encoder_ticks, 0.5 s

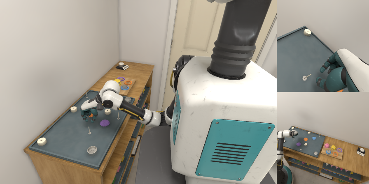R joints 2 17 123 13 -80 9, 448 -285 90, 9 0 -100, 100 0 9, 5, tips 15 32 124, 16 61 125, 6 44 74, -10 40 66, -21 39 60. Torso joints 358. Base. Camera 139 305 650, 9 -85 -52, -99 -13 4
2072,2245,3451,2197,1133,2153,5,15,32,124,16,61,125,6,44,74,-10,40,66,-21,39,60,358,0,0,2048

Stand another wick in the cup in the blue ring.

2081,2202,3455,2185,1117,2107,5,15,32,124,15,61,125,6,44,73,-10,40,66,-21,39,60,358,0,0,2048
